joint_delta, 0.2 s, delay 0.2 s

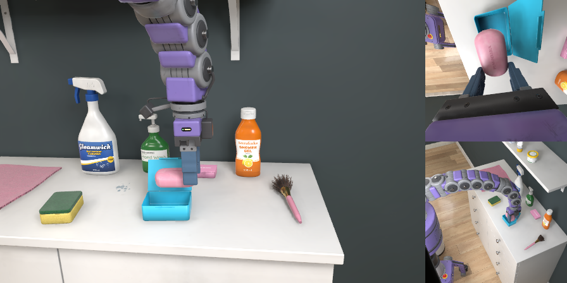R joints -11 26 2 10 -2 21 73, 691 93 98, 0 -1 -100, 91 42 -1, 52. Torso joints 281. Camera 105 -275 383, 84 45 -30, 47 -88 -2

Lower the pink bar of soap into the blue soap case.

R488500494500509500515490
